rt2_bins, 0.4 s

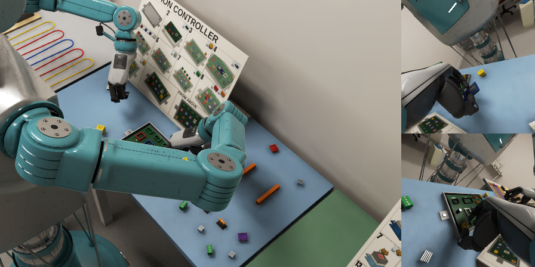R 401 -168 828, -2 2 -100, -56 83 3, 13, tips 17 27 106, 18 66 108, 7 43 74. L 386 95 880, -2 -1 -100, 75 67 -3, 10, tips 17 -28 107, 18 -62 108, 6 -44 68. Base. Camera -85 -778 1917, 42 47 -78, 76 -65 1

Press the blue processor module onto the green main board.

0 129 129 124 128 128 128 221 128 128 128 128 128 128 128 128 128 128 128 128 128 128 128 255 128 128 128 128 128 128 128 128 128 128 128 128
